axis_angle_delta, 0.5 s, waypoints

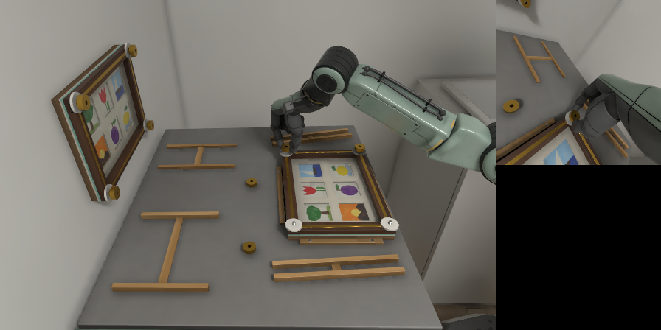R 694 214 836, 2 -1 -100, 97 -23 2, 7, tips 13 37 148, 27 71 150, 8 54 84, -14 50 75. Base. Camera 186 765 1306, 63 -52 -58, -66 -75 -4

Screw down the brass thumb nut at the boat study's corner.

position: 0.0 0.0 0.1; rotation: 0.99 -0.07 -0.12 0.5; gripper: 1.4; thumb: 0.9 -0.6 0.0; index: -0.7 0.6 0.0; middle: 0.0 0.0 0.0; ring: 0.0 0.1 -0.1
base: 0.0 0.0 0.0
